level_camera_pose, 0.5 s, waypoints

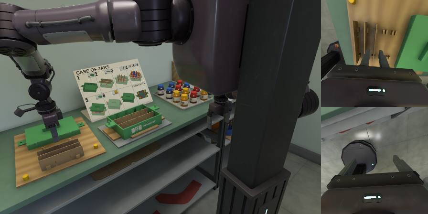R 284 544 912, 0 100 0, 88 0 48, 110. L -446 451 687, -1 100 0, -57 0 82, 25. Base. Camera 1349, -2 43 90, 100 4 0
R571636478500600500588500548110 L389613422499600500443500582025 B500500500

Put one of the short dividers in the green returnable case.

L384613418
